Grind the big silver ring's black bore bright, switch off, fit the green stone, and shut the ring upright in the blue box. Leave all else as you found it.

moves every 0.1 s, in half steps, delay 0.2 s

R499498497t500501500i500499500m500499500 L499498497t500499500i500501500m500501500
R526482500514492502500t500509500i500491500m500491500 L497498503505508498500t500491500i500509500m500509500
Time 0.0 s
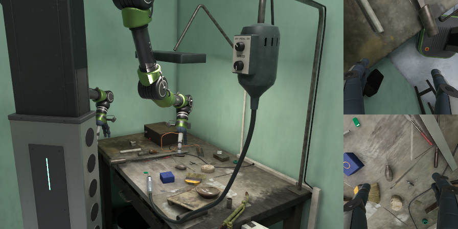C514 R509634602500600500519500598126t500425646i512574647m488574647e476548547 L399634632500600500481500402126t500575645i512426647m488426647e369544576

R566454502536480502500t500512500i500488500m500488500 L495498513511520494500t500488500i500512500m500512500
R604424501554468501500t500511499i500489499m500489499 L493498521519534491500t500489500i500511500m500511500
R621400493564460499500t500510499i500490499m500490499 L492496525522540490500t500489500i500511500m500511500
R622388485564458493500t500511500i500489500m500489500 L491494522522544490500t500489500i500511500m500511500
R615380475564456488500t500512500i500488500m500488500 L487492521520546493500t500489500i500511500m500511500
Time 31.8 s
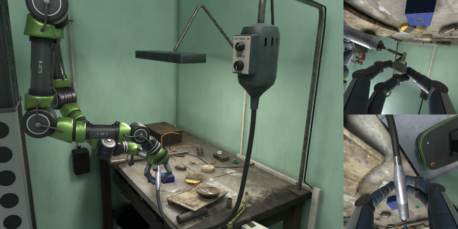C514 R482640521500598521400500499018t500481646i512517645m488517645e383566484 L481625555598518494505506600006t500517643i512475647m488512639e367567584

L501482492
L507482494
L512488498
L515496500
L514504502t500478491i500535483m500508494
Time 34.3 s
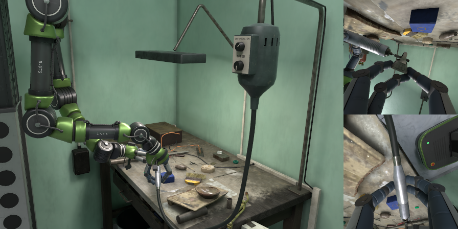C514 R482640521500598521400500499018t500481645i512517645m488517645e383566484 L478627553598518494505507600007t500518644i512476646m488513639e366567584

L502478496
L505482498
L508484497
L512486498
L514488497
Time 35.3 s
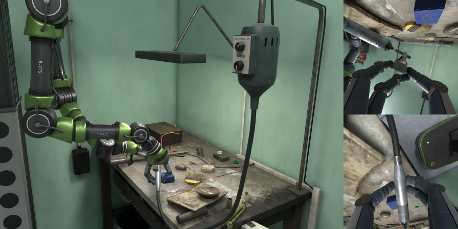C514 R482640521500598521400500499018t500481645i512517646m488517645e383566484 L481622552598518494505506600007t500518644i512476646m488513639e367567584

L512510503
L509512504
R497496501 L505514504
L502518505
L498518506i500535483
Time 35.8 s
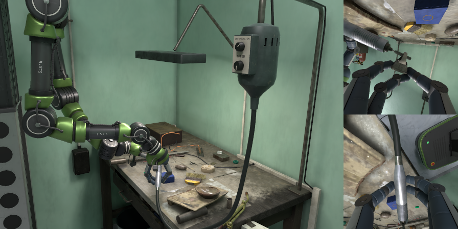C514 R482640521500598521400500499018t500481645i512517646m488517645e384566484 L484624552598518493505506600007t500518644i512476646m488513639e370566582

L493518506
L491516505
L488512503
L486508503
Rt500532483i500475489m500477490 L482506501
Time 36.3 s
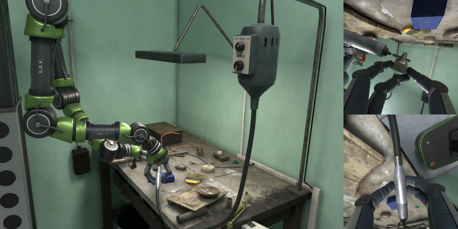C514 R482640521500598521400500499018t500481645i512517646m488517645e384566484 L484628553598518494505506600006t500518644i512476646m488513639e371566581

L480502500
L478498500
L478496500
L480494500
L483492499
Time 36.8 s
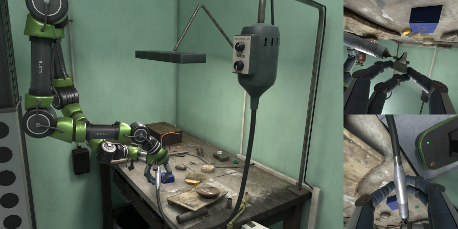C514 R482640521500598521400500499018t500482645i512517646m488517645e384566484 L480629553598518494505506600007t500518644i512476646m488513639e369566582

L487492499
hold
hold
hold
hold
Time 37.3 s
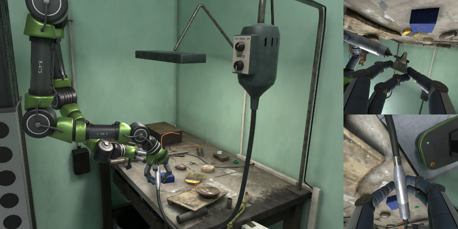C514 R481640521500598521400500498018t500482645i512517646m488518646e383566484 L478628553598518494505507600007t500518644i512476646m488513639e367567583

hold
hold
L495500502
hold
hold
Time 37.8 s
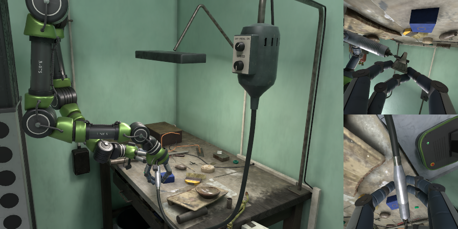C514 R482640521500598521400500498018t500482645i512517646m488518646e383566484 L478628553598518494505506600007t500518644i512476646m488513639e367567583

L497498501i500535482
L497498501
hold
hold
L494494499
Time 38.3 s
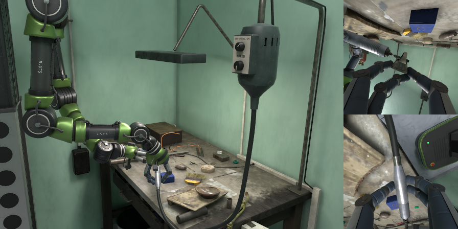C514 R482640521500598521400500498018t500482645i512517646m488518646e383566484 L478628553598518493505506600007t500518644i512477646m488513639e367567584

L492488499
L493482497
L495480496
L498480495
L502480496
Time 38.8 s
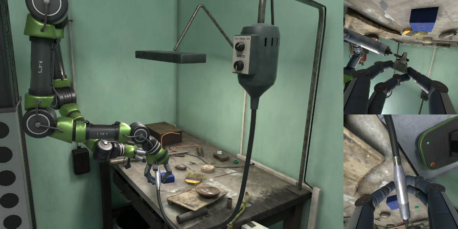C514 R482640521500598521400500498018t500482645i512517646m488518646e383566484 L477626553598518494505507600007t500518644i512477646m488513639e366567585

L504482495
L508482497
L512486498
R498498499 L513488499
L515492500
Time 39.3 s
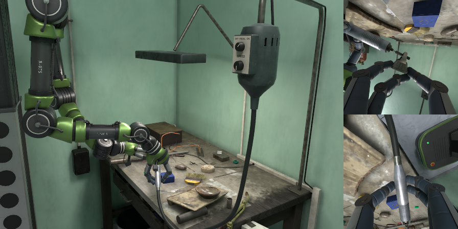C514 R482640521500598521400500498018t500482645i512517646m488518646e383566484 L478623552598518494505506600007t500519644i512477646m488513639e365567585

L515496500
L517500501
L516504503
L514508502
L512512503
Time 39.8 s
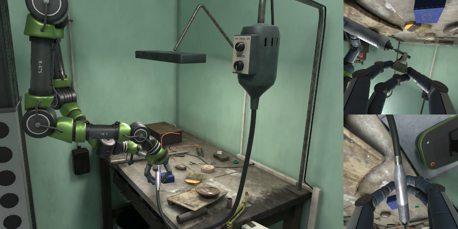C514 R482640521500598521400500499018t500482645i512518646m488517645e384566484 L482622552598518494505506600007t500519644i512477646m488513639e368567583

L507514503
L505514504
L502516505
L498518506
L493518506t500477492i500535482
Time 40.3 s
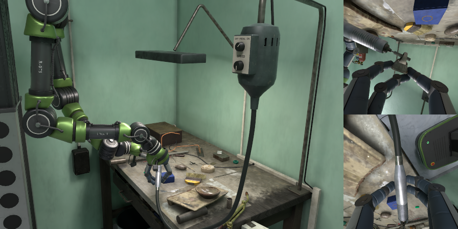C514 R482640521500598521400500499018t500482645i512518646m488517645e384566484 L484625553598518493505506600007t500519644i512477646m488513639e370566582

L490516504
L488512503
L486510503
L481506503t500476490
L480502502
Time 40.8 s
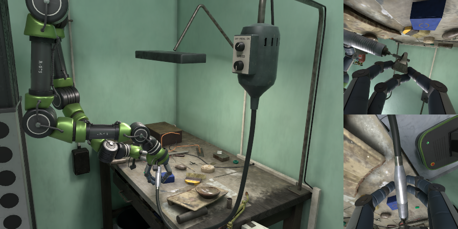C514 R482640521500598521400500499018t500482645i512518646m488518646e384566484 L483628553598518494505507600007t500519645i512477645m488513639e371566581

L478498500
L478496500
L481494498
L483492499
L486488498
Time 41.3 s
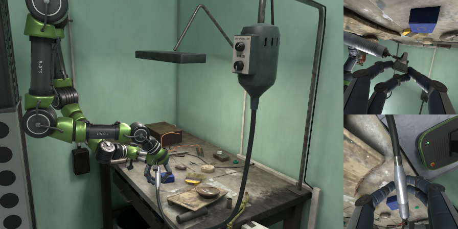C514 R482640521500598521400500499018t500482645i512517646m488518646e384566484 L479629554598518494505506600007t500519645i512477645m488513639e368567583

L486486496
L489482495
L493480495
L497480497
L502480496
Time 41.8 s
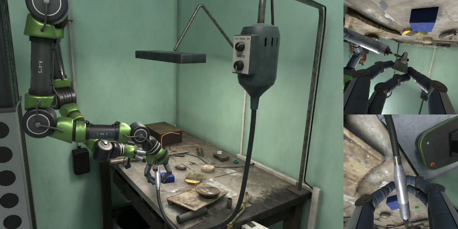C514 R482640521500598521400500498018t500482645i512517646m488518646e383566484 L477626553598518494505506600007t500519645i512477645m488513639e366567585

L505482498
L510482498
L512486498
L514488497
L514492497
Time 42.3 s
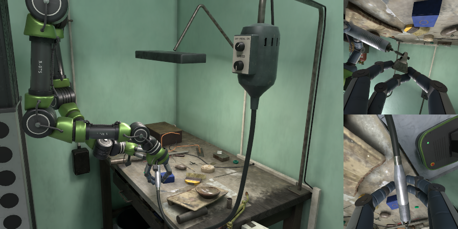C514 R482640521500598521400500498018t500482645i512518646m488518646e384566484 L478623552598518494505506600007t500519645i512477645m488513639e365567585

L515496500
L517500501
Rt500530484i500474487 L516504503
L514508504
L511512505
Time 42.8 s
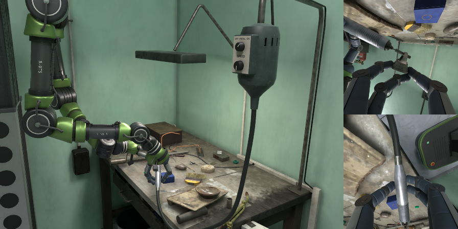C514 R482640521500598521400500499018t500482645i512518646m488518645e384566484 L482622552598518494505506600007t500519645i512477645m488513639e368567583

L507514503
L505514504
L502516505
L498518506
L494518504
